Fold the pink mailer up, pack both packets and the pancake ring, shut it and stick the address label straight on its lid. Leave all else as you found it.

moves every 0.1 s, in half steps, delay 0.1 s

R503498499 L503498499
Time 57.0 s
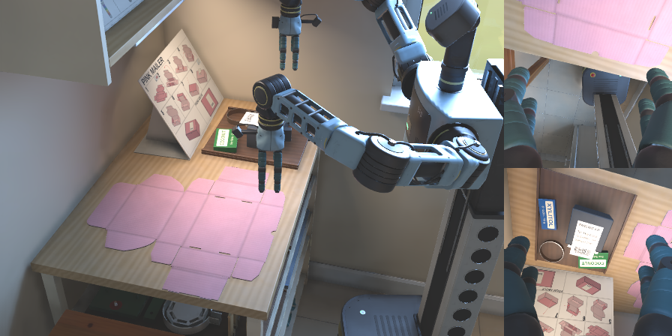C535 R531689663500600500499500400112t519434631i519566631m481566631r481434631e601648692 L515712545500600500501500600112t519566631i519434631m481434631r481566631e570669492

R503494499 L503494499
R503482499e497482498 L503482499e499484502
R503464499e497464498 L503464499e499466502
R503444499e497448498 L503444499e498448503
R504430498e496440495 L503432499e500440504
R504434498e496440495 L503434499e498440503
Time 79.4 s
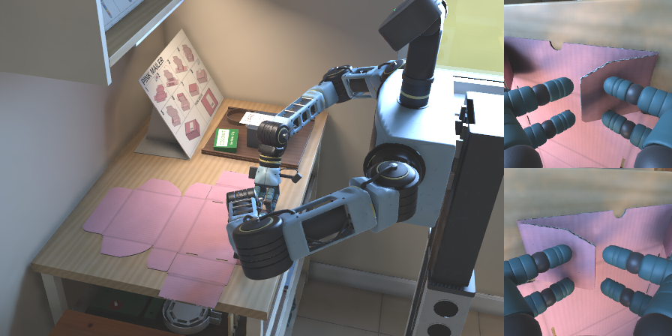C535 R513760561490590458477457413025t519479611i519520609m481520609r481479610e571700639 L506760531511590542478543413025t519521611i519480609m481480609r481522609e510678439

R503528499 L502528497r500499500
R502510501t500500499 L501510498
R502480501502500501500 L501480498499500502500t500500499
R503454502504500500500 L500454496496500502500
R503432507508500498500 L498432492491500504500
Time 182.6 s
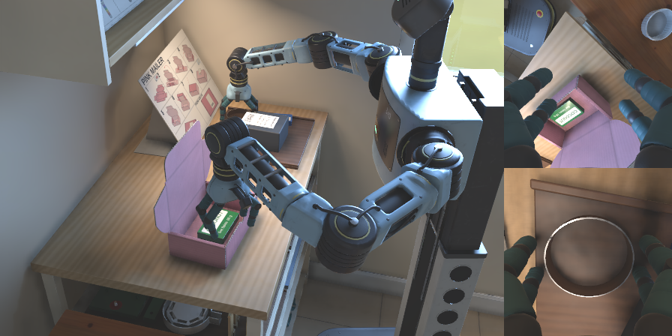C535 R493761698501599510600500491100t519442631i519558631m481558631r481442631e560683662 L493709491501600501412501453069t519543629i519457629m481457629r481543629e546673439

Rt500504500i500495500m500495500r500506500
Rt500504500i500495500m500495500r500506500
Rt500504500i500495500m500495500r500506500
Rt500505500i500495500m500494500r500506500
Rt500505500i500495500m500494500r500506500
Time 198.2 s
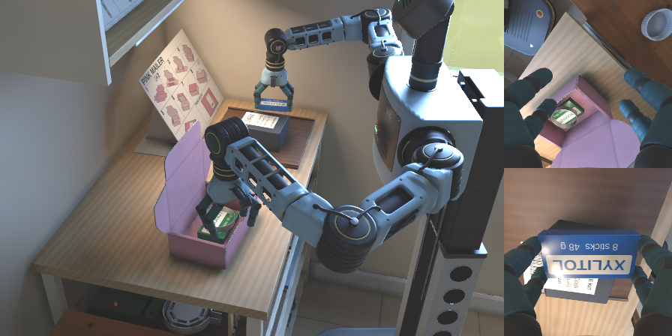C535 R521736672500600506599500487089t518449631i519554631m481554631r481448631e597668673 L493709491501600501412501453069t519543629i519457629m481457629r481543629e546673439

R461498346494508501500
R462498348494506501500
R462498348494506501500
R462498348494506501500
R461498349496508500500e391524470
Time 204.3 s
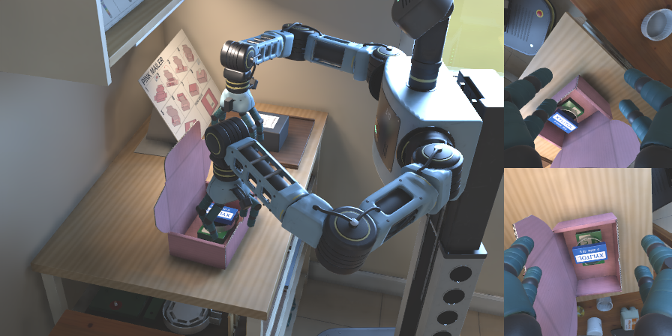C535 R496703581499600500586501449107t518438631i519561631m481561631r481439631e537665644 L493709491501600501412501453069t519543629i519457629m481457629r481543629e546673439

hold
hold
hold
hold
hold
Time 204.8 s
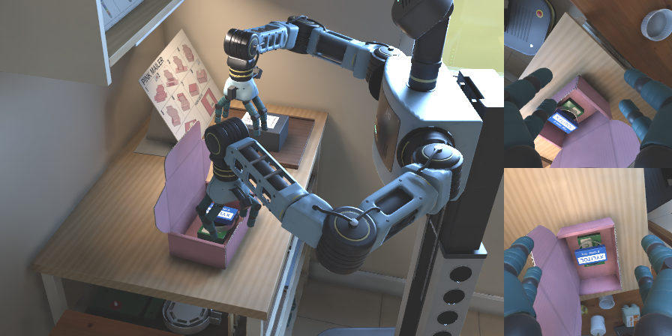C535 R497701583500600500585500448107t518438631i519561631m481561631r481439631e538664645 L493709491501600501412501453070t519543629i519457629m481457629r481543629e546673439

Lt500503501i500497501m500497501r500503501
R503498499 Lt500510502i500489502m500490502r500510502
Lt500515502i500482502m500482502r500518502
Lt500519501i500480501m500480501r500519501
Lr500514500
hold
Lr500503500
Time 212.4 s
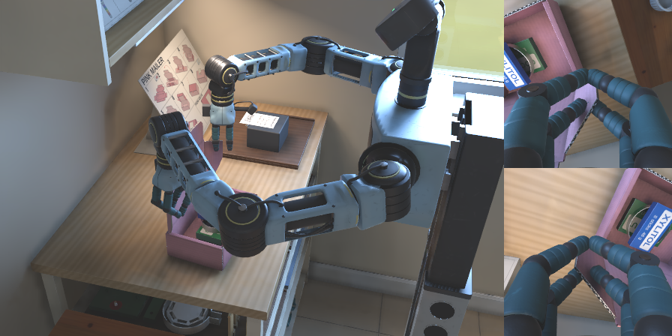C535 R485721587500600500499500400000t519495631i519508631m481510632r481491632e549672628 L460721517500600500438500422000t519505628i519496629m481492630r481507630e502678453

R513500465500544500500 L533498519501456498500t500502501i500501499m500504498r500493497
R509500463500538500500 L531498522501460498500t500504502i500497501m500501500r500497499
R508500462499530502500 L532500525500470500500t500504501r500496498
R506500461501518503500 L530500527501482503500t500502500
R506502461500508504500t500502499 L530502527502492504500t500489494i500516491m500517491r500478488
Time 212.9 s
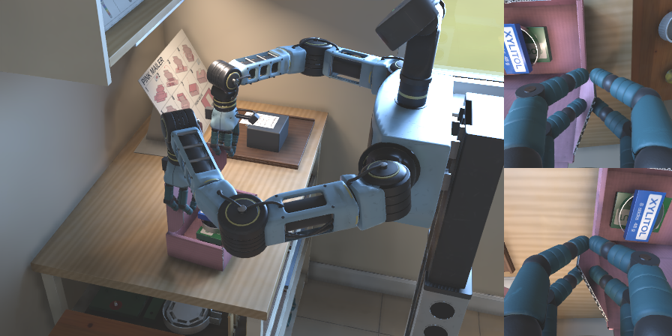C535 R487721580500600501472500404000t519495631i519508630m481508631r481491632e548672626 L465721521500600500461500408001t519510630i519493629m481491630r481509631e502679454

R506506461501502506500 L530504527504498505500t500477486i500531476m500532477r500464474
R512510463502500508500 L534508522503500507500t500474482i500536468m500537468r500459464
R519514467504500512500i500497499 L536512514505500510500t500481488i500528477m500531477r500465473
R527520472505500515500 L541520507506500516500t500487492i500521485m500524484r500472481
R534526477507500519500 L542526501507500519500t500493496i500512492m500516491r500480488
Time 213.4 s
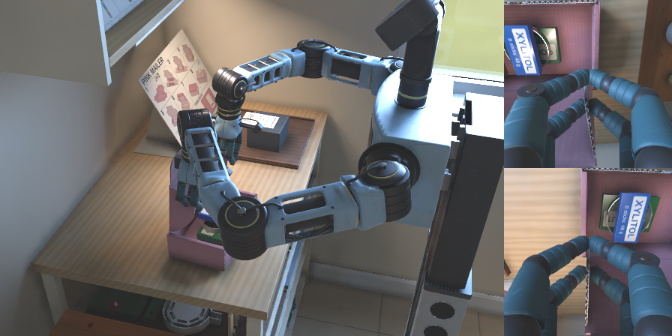C535 R489723572493600503469501405000t519495631i519508631m481507631r481492632e547673625 L472723525493600502464500407000t519506627i519496627m481494629r481507630e503681453

R537532479508500521500e512504515 L544532498508502521500t500499500i500503498m500507497r500488495
R536538480510498525500e514510516 L544536495510502525500t500505503i500494502m500498501r500497499
R535542482509498527500e513520513 L542542494511502528500t500505502
R535546479511498528500e518570509 L538546493511502528500
R532548483509498530500e527618498 L536550492511502528500t500490495i500515492m500517491r500479489
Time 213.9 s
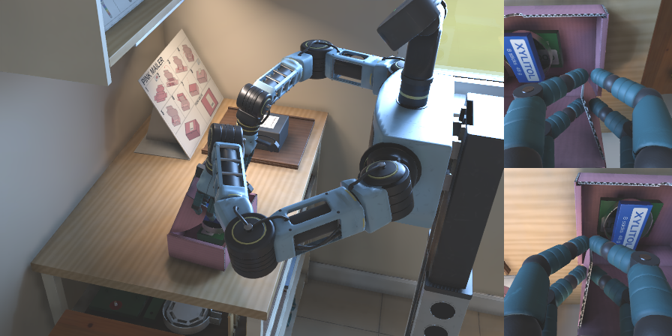C535 R495729569478597509469502405000t519495631i519508631m481507631r481492632e549675628 L479729524477597508464499407003t519511629i519492629m481491630r481508631e505684446

R529552488510500533500e535638489 L531550492511502531500t500477486i500531477m500532477r500465474
R527552491511500535500e545632489 L529550492512500534500t500473482i500536468m500538468r500459464
R523550493512502536500e547614485 L526548493513500535500t500481488i500527478m500532476r500464472
R521546497512502534500e546594484 L522544495512502534500t500487493i500519487m500524485r500471481
R517540499511500531500e542574486 L518538495512502529500t500493497i500511493m500516491r500479488
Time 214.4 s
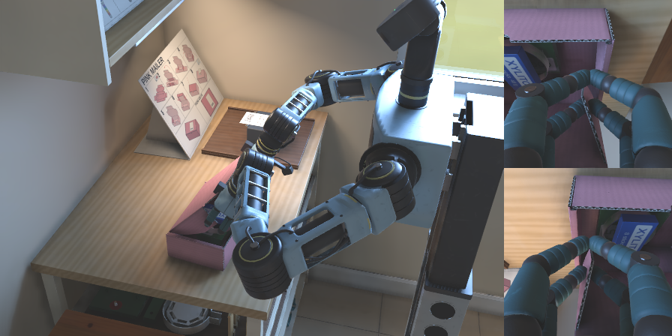C535 R500738567457589515469502405000t519495631i519508631m481507631r481492632e555697627 L484738522456589515465498406000t519506627i519497626m481494629r481507630e510688439

R516530505509500523500e538552496 L513528491509502523500t500499500i500502499m500508497r500488494
R515520514 L505518484t500506503i500494503m500499501r500497499
R513512518503500507500 L502510482i500494503m500499500
R510506514
Lt500489495i500514492m500517491r500479489
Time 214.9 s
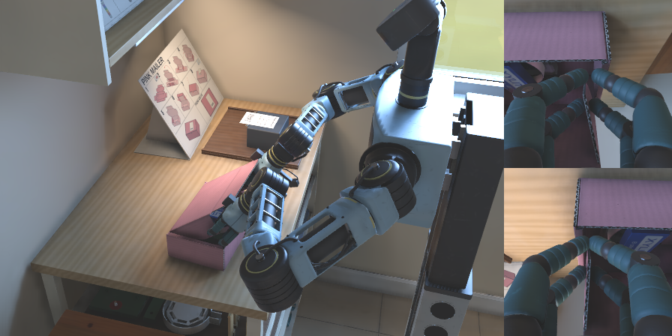C535 R502743569446582519469502405000t519495631i519508631m481507631r481492632e563707627 L485743520446582520464499407004t519511630i519491629m481491630r481508631e515691433

Lt500477486i500531477m500532477r500465474
Rt500513493i500480489m500479489r500524487 Lt500473481i500537468m500538468r500460464
Rt500523484i500466474m500465474r500538471 Lt500476484i500533472m500537469r500461465
Rt500528478i500460464m500459463r500544460 Li500533473
Rt500527480i500460465m500459464r500543461 Lt500476485i500534473r500461466
Lt500475485
Lt500475484i500534472
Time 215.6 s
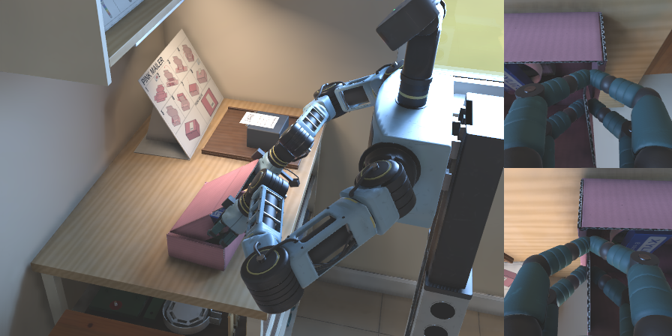C535 R502743569446582519469502405000t519497629i519506630m481506630r481494631e564707627 L485743520446582519464499407000t518506627i519497626m481493629r481506630e515691433

hold
Lt500479486i500530476m500533475r500465471
Rt500525481i500461466m500460465r500542462 Lt500484490i500523483m500526482r500471479
Rt500520486i500468475m500466474r500537471 Lt500490495i500515490m500519489r500478487
Rt500514491i500475483m500473482r500530480 Lt500496498i500506496m500510495r500487493
Rt500508495i500484490m500481489r500522487 Lt500503501i500497501m500501499r500496498
Rt500502498i500494496m500490495r500513494 Lt500505502i500495502m500499500r500498499
Rt500498501i500501500m500497499r500506498 Li500495502
Rt500498500i500501500m500497498 Lt500494498i500509496m500512495r500486493
Rt500498500i500501500m500496498r500506497 Lt500482490i500526483m500528483r500470480
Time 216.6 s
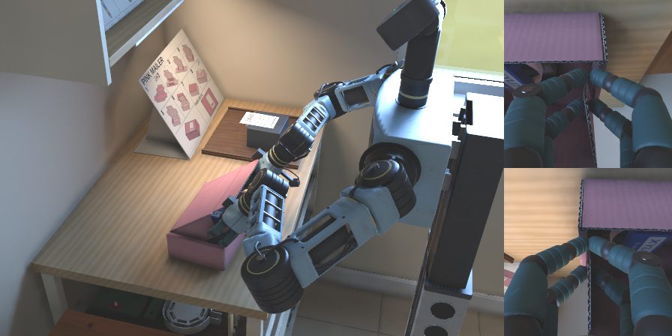C535 R502743569446582519469502405000t519494630i519508630m481508631r481493632e564707627 L485743520446582519464498407000t518509629i519493628m481492629r481507630e515691433

Rt500501499i500498499m500493497r500509496 Lt500473481i500537468m500538469r500460465
Rt500513493i500480488m500476486r500526484 Lt500475482i500534470
Rt500523484i500467473m500462471r500539468 Lt500475483i500534471
Rt500524481i500465468m500459465r500543462 Lt500475484
Rt500518487i500472478m500465474r500537471
Rt500512493i500480486m500472482r500530480 Li500535471
Rt500506497i500489493m500481489r500521488 Lt500478486i500531476m500532475r500464471
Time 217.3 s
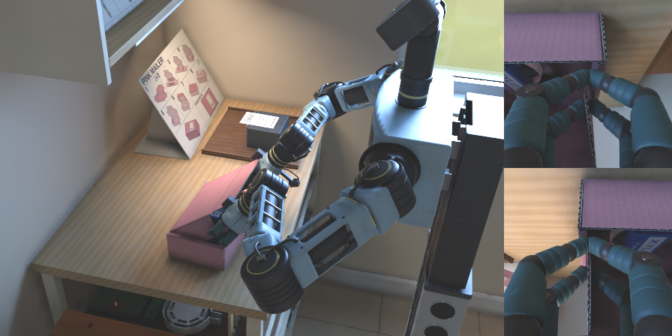C535 R502743569446582519469502405000t519495627i519506627m481507630r481494631e564707627 L485743520446582519464498407000t518506628i519497627m481494629r481506630e515691433

Rt500499500i500498498m500490495r500512494 Lt500484491i500524484m500526483r500470480
Rt500495503i500505502m500497499r500505498 Lt500489494i500516490m500518489r500478486
Rt500495502i500505502 Lt500496498i500507496m500510495r500486493
Rt500498501i500502501m500494498r500508497 Lt500502501i500498501m500501500r500496498
Rt500513493i500482489m500476486r500526484 Lt500504502i500495502m500499501r500498499
Rt500525484i500466474m500462471r500539468 Lr500497499
Rt500525482i500465470m500459465r500543462 Lt500499500i500500501m500502499r500494498
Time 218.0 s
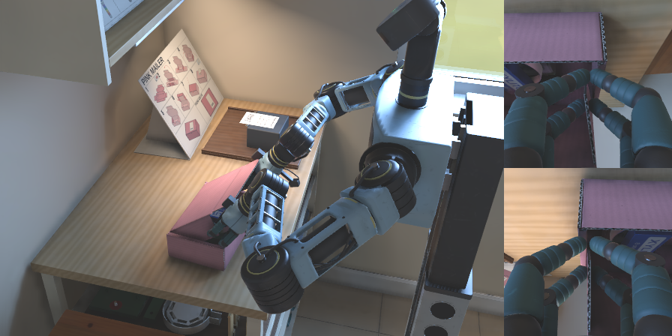C535 R502743569446582519469502405000t519493628i519507628m481508631r481494631e564707627 L485743520446582519464499407000t518509629i519494628m481492629r481508630e515691433

Rt500518488i500474480m500465474r500537471 Lt500487494i500519489m500520489r500476487
Rt500512493i500482488m500472482r500530480 Lt500476485i500534474m500534475r500463472
Rt500505497i500490494m500481489r500521487 Lt500474482i500536468m500538468r500460465
Rt500499501i500499500m500490495r500512494 Li500535470m500537469
Rt500495503i500506503m500497499r500505498 Li500535470
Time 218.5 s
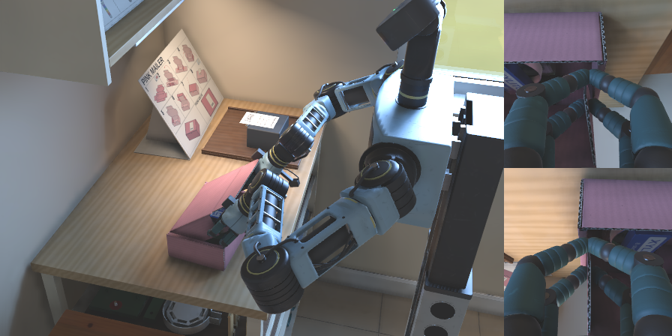C535 R502743569446582519469502405000t519494627i519506627m481508630r481494631e564707627 L485743519446582519464499407000t518505628i519496627m481494629r481506630e515691433

Rr500506498
Rt500499500i500501500m500492496r500510495 Lt500475483
Rt500514492i500480488m500474485r500528483 Lt500476483
Rt500526483i500465472m500461469r500541466 Lt500480487i500529477m500531476r500466473
Rt500525482i500466470m500459464r500543461 Lt500486492i500522485m500524484r500473481
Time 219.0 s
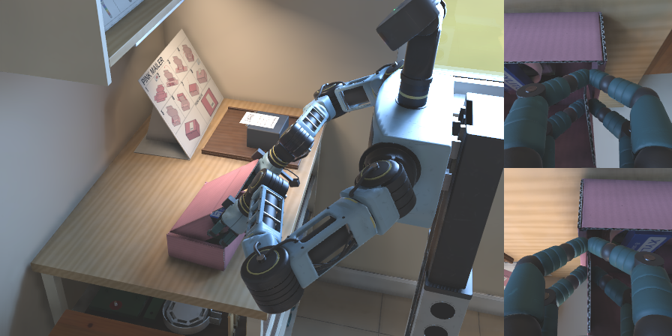C535 R502743569446582519469502405000t519496627i519505626m481507630r481495631e564707627 L485743520446582519464499407000t518507628i519496627m481493629r481507630e515691433

Rt500519488i500473479m500464473r500538470 Lt500492496i500514492m500516491r500481489
Rt500513493i500481487m500471481r500531479 Lt500499499i500505497m500507496r500489494
Rt500506497i500489494m500479488r500523486 Lt500504502i500495502m500498500r500498499
Rt500501500i500498499m500488494r500514493 Lt500504502
Rt500495503i500506503m500497499r500505498
Lt500495498i500508496m500510496r500487494
Lt500483490i500526483m500527484r500471481
Rr500505498 Lt500473481i500537468m500538469r500460465
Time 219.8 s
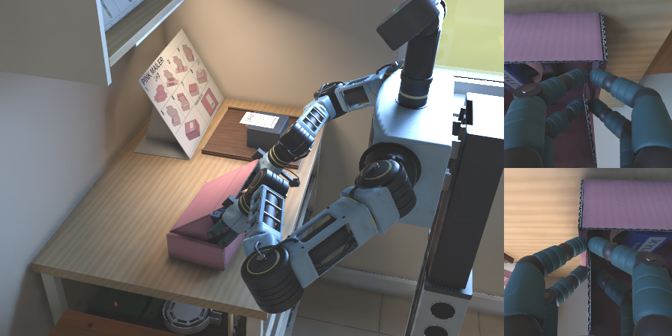C535 R502743569446582519469502405003t519491629i519510628m481509631r481493632e564707627 L485743520446582519464498407000t518508629i519495628m481492629r481507630e515691433

Rt500495501i500504502m500501500r500499499 Li500535470
Rt500491501i500508502m500507500r500492499 Lt500475484i500534471
Rt500490501i500509502m500509500r500490499 Lm500536470
Rt500494501i500506501r500491500 Li500535471
Rt500498500r500495500 Lt500475484r500461466
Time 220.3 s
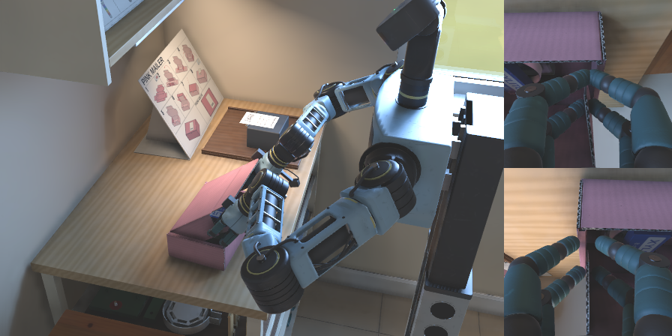C535 R502743569446582519469502405020t519481631i519518631m481515631r481486631e564707627 L485743520446582519464499407000t518506628i519497627m481494628r481506630e515691433

Ri500500501 Lt500476485i500533473m500535472r500462468
Rt500501500i500499500 Lt500481489i500527480m500529480r500468476
Rt500501500 Lt500487493i500519487m500521487r500475484
Lt500493497i500511494m500513493r500483491
Rt500501500 Lt500499500i500501499m500504498r500492496
Lt500504502i500495502m500498501r500498500
Rt500501500i500499500 Lt500504501m500499500r500498499
Lt500501500i500499500m500502499r500495498
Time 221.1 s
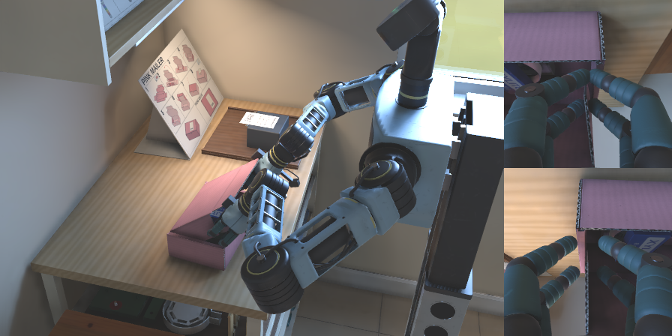C535 R502743569446582519469502405020t519482631i519518631m481517631r481483631e564707627 L485743520446582520464499407000t518508629i519493628m481491629r481507630e515691433

R503500502 L502500501t500488494i500519489m500520489r500477487
R502498504 L502500501499500502500t500477485i500534474m500534475r500464472
Lt500474482i500536469m500538469r500461465
R509496501 Li500535471m500537470
R523492493499500497500 Lt500475484r500462466
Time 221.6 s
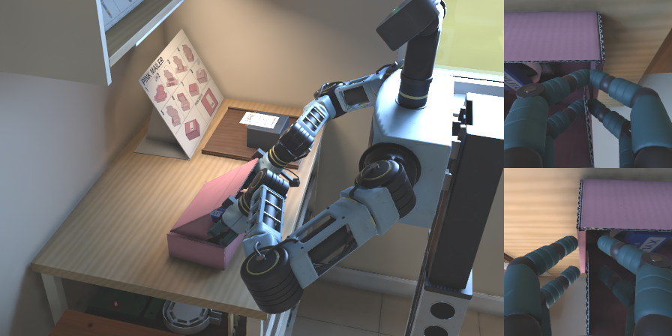C535 R502743569446582519469502405019t519483631i519517631m481517631r481483631e564707627 L485743520446582519464498407000t518506628i519497627m481493628r481505630e515691433

R539486487497500493500
R554480482496500491500e506518490
R560476491494500487500e517518496 Lt501476484i500534471m500536471r500462467
R557478529493500481500 Lt501481488i500527479m500530479r500468475
R549478572492500476500 Lt500487492i500520486m500523486r500475483
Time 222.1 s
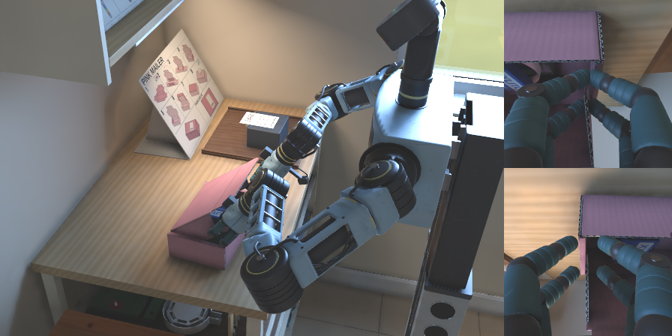C535 R510740567450585518469501405019t519483631i519517631m481517631r481483631e565709627 L485743520446582519464498407000t518506628i519497627m481493628r481505630e515691433

R545472605491500473500 Lt500493496i500512493m500514492r500483490
R539454606493498474500 Lt500499500i500502499m500505498r500492496
R530422576496494481500 Lt500504502i500495502m500498501r500499499
R518392538500492488500 Li500495502m500499501
R507372504504490493500e448448503 L503500499t500495497i500508495m500511495r500486493
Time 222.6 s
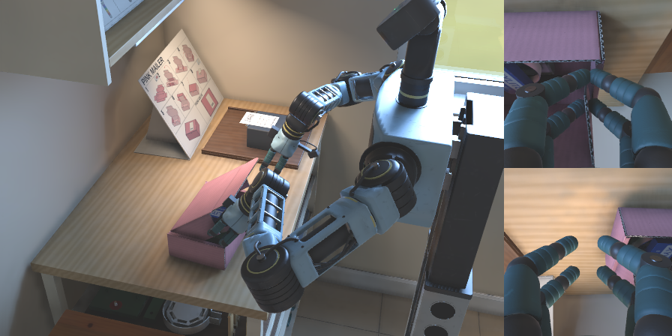C535 R519731583464593512471501404019t519483631i519517631m481517631r481483631e576700639 L485743520446582519464498407000t518509629i519494628m481491629r481508630e515691433

R496370481505490496500e422428493 L501500498t500482490i500526482m500527483r500470480
R482384450504490493500e396414474 Lt500473481i500537468m500538468r500460465
R466408424501492491500e387404458 Lt500475483i500534471m500537469r500461466
R452440400499496487500e383404437
R444468388497498486500e393426419 Lt500475484i500534472m500536470
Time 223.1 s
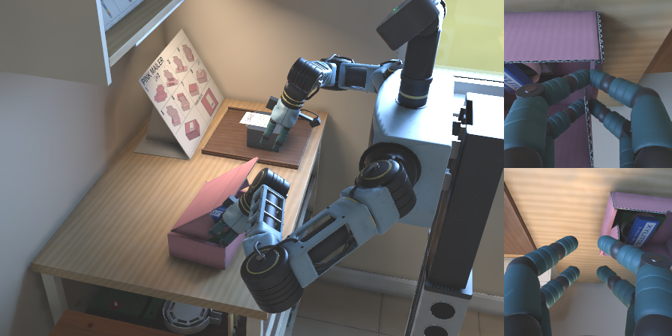C535 R516709576468594511477504403019t519483631i519517631m481517631r481483631e557685634 L485743520446582519464498407000t518506627i519497627m481493628r481506629e515691433

R439486380495500485500e401458399
R438496377494500484500e414478390
R442504382493498486500e430476398 Lt500478486i500531476m500533475r500465472
R450510399493498486500e449466417 Lt500483490i500524483m500526482r500471480
R469520430491498487500e470472447 Lt500489495i500516490m500519489r500479487
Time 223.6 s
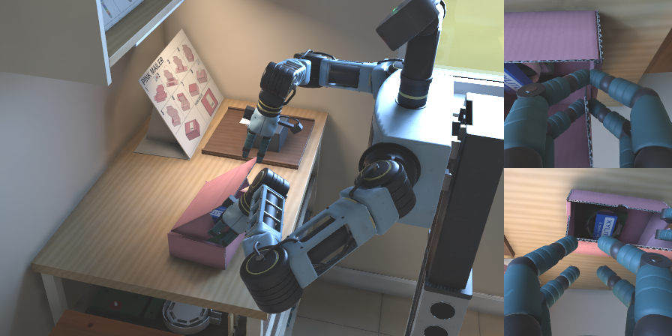C535 R505707555478597509478504403019t519483631i519517631m481517631r481483631e542679618 L485743520446582519464498407000t518506628i519497627m481493628r481506629e515691433

R486524463493500488500e485484471 Lt500496498i500507496m500510495r500487493
R498520485e497498493 Lt500502501i500498501m500501500r500497499
R500510496495500497500 Lt500504502i500495502m500499501r500499500
hold
Lt500501500i500499500m500502499r500495498
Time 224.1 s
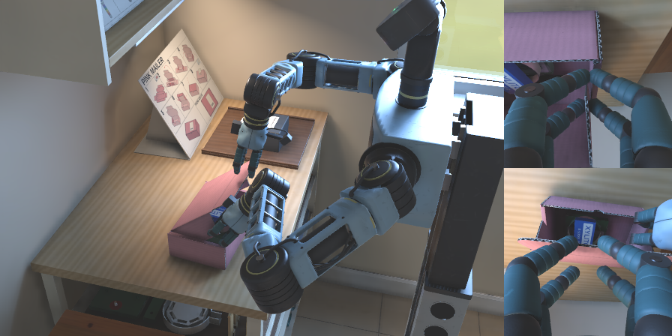C535 R501710546485599506478503402019t519483631i519517631m481518631r481483631e539675611 L485743520446582519464498407000t518509629i519494628m481491629r481507630e515691433

Lt500487493i500519489m500520489r500477487
Rt500501500 Lt500476484i500534474m500534475r500464472
R501502503i500499500m500499500r500501500 Lt500476484i500533472m500535472r500463469
Rt500507498i500490497m500490497r500510497 Lt500486492i500521486m500524484r500475483
Rt500514494i500479491m500479491r500521491 Lt500502501i500499500m500504498r500497497
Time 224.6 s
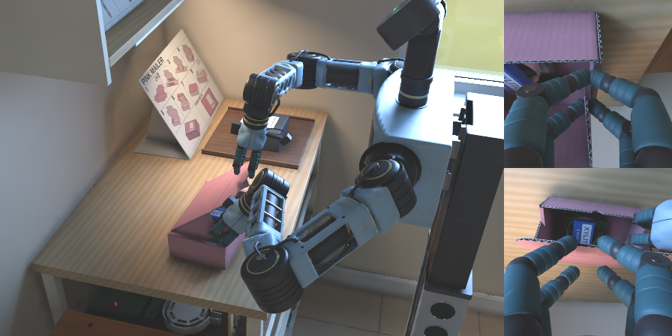C535 R501711546486599505479502402018t519483631i519517631m481517631r481483631e539675611 L485743520446582519464498407000t518506627i519497626m481493629r481505629e515691433

Rt500519492i500472486m500472486r500528486 Lt500511503i500486504m500491502r500511501
Rt500496502i500506502m500506502r500494502 Lt500511503i500485504m500489502r500512501
Ri500511505m500509504r500490504 Li500488504m500488503r500512502
Ri500512505m500510504r500490504 Lt500503501m500494501r500508501
Rm500508503 Lm500498501r500502501
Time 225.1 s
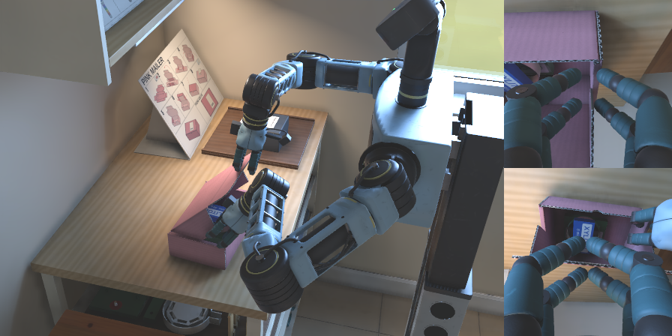C535 R501711546485599505479502402005t519488630i519509629m481509628r481490629e539676611 L485743520446582519464498407016t518517631i519484630m481484631r481516631e515691433

Ri500503501r500498501 Li500500501m500501500r500499500
Rm500505502 Li500501500
L506498499i500501500r500498500
L518494495499500497500
Rm500503501 L530488491499500494500
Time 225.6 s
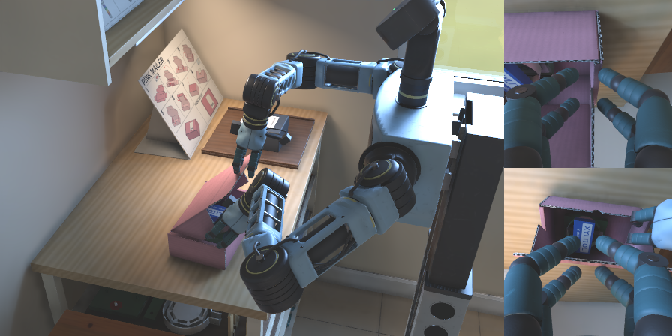C535 R501711546485599505479502402014t519485631i519515631m481515631r481485631e539676611 L485743519446582519464498407018t518518631i519483631m481483631r481518631e515691433

L543484489497500493500
L546482487496500491500
L546482487
L538484489497500493500
L528490494
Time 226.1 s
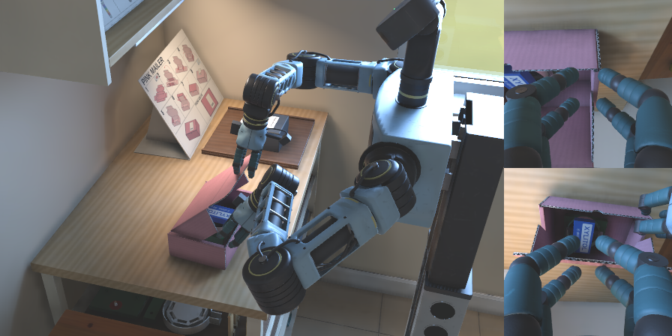C535 R501711546485599505479502402014t519485631i519515631m481516631r481485631e539676611 L493740517450585518464498407018t518518631i519483631m481483631r481517631e516690431

L517494496498500496500
L507498500
hold
Rm500501500
hold
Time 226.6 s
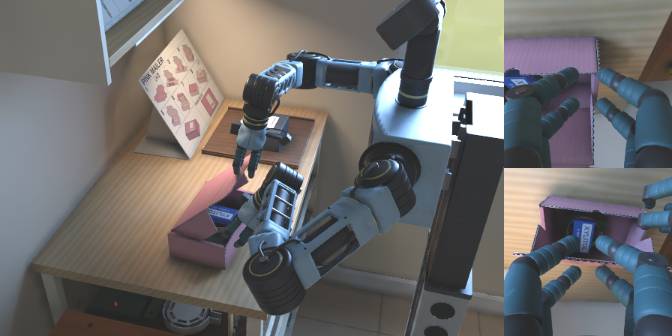C535 R501711546485599505479502402014t519485631i519515631m481516631r481485631e539676611 L495739516452586517464498407018t518518631i519483631m481483631r481517631e516690431

L500498493i500502499m500502499r500498499
L491496473499500494500t500495498i500509497m500509497r500491497
L480492447496500488500t500499500i500502500m500502500r500498500
L465486414492500479500t500494498i500510497m500509497r500491497
L452480400489506476500t500501501i500500501m500499501r500501501
Rm500500501 L440470419486516481500t500500501i500497501m500497501r500503501
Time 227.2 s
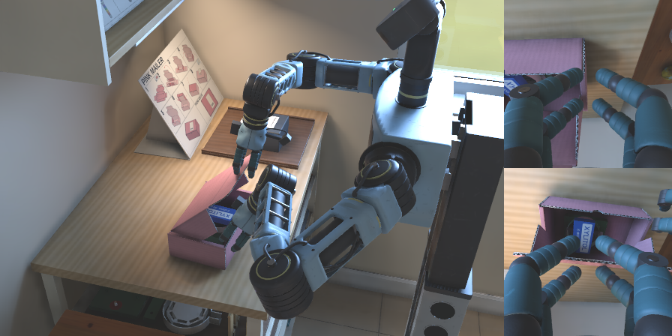C535 R501711546485599505479502402014t519485631i519515631m481516631r481485631e539676611 L492739510456589516464498407010t518515630i519488630m481488630r481512630e520686425

Rm500499500 L433462452484528488500
L431458489482538495500
L432456513481544500500
L433456526481546504500e458490540
L436456530482546505500e458486540
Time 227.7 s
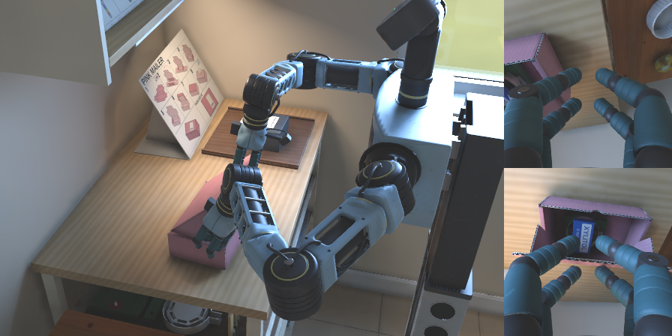C535 R501711546485599505479502402014t519485631i519515631m481515631r481485631e539676611 L478731500467594512444491418013t518515631i519486631m481485631r481515631e520680422

L438460534484546506500
L440462538484546506500
L444468543483546508500
L447476549483546508500
L452484557482548510500
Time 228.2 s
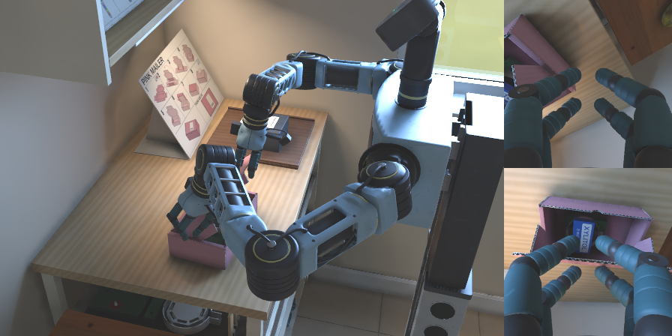C535 R501711546485599505479502402014t519485631i519515631m481515631r481485631e539676611 L465724507468594512422480441013t518515631i519486631m481485631r481515631e512678432

L458492566482546510500
L464502574484546511500
R506502502 L471512586485546512500
R509512504502498504500 L477524595485546512500
R516524505504496509500e507532504 L482532602484546514500
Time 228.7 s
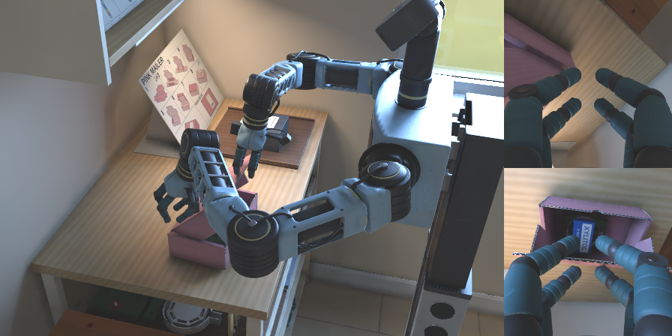C535 R501711546485599505479502402014t519485631i519515631m481515631r481485631e539676611 L457724519466594511410471468013t518515631i519486631m481485631r481515631e506678442

R522532502504498512500e510570495 L485538609484546514500
R527534498502498511500e513590487 L487540613484546514500
R530534493504500509500e515592481 L489542614484546514500
R529534492e516578479 L490542612486546515500
R527532491e515562484 L490544612486546515500
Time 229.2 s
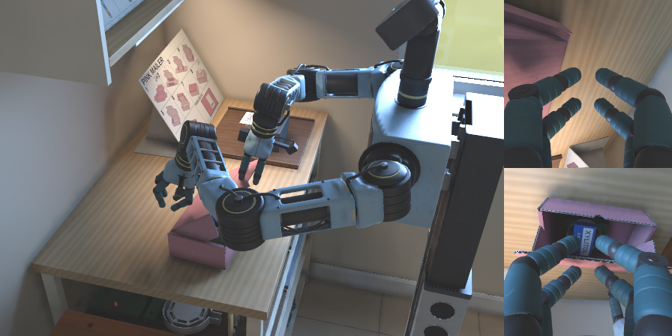C535 R505717546478597507480503402014t519485631i519515631m481515631r481485631e541690609 L453732542463592512407462504013t518515631i519486631m481485631r481515631e500680466

R523528493500500500500e512542489 L496548602487542513500
R520524494e512534493 L510560573491534511500
R517520496499500497500 L522564543495522508500
R513516494 L528560516
R512516493 L525546502
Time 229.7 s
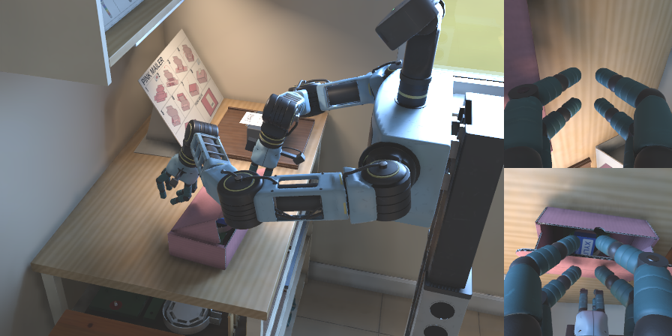C535 R508722545478597507480503402014t519485631i519515631m481515631r481485631e543697608 L453743558460591514414458529013t518515631i519486631m481485631r481515631e502684478

R513520494499500497500e509522496 L518528497
R518530495498500496500m500501500e514528497
R523546493497500493500e518534497
R526558493496500491500e521536501 Li500499500
R527570491496500488500
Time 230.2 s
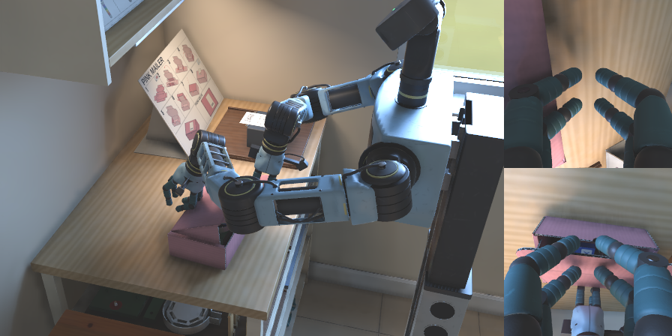C535 R511728544481598507480503402014t519485631i519515631m481514631r481485631e546702607 L456747558459590514415457530012t518515631i519486631m481486630r481515631e502685478

R524574492496500488500 Li500498501m500498501
R519568493496500488500 L503502499i500497501
R515560495496500488500m500502500
R511556498496500491500 Li500497501m500497501
R508554498497500493500m500502501 Li500496501
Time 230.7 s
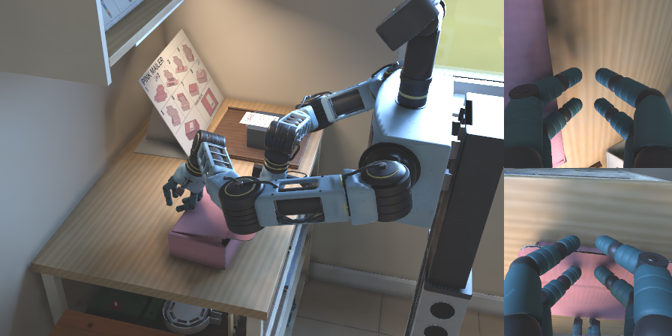C535 R515741542489599504480502402014t519485631i519515631m481515630r481485631e550708608 L456747558459590515415457530012t518515631i519486631m481486631r481515631e502686478

R506548499
R502542501m500500501
R496540502 Li500496501m500497501
R491540504
R485534505 Li500495501
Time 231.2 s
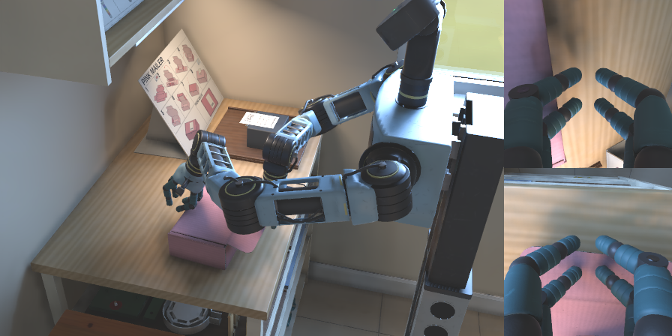C535 R516749542491600503480501402014t519485631i519515631m481516631r481486630e552710608 L456747558459590514415457530013t518515631i519486631m481486631r481515631e502686478

R481528507 Lm500496501
R479522508 Lm500496502
R484518506r500498502
R503514499r500497502
R525508490 Lm500496501
